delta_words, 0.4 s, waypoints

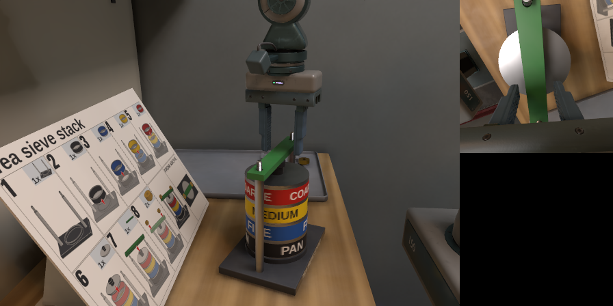R 81 202 589, 0 100 0, -90 0 44, 44. Base. Camera 397, -1 34 94, 100 3 0

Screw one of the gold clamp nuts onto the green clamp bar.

R right 5 up 39 away 42 ccw 1 B500500500
